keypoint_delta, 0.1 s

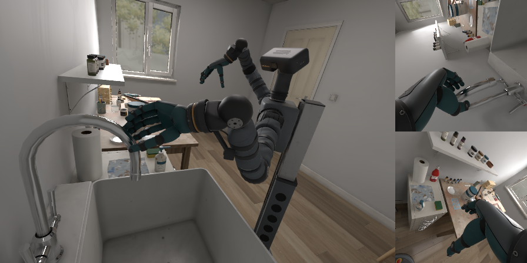R 91 101 958, 0 100 0, -93 0 38, 96, tips 15 -12 123, 21 106 124, 4 106 125, -13 107 122, -28 104 102. L -112 181 350, -82 47 -34, 38 0 -92, 39, tips 15 -20 124, 21 -74 126, 3 -74 125, -13 -74 121, -27 -76 109. Camera 1341, 5 37 93, 99 -14 0

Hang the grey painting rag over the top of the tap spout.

R500500500500500500500500500 L505497503502500495499500503t500500500i500500500m500500500r500500500l500499500
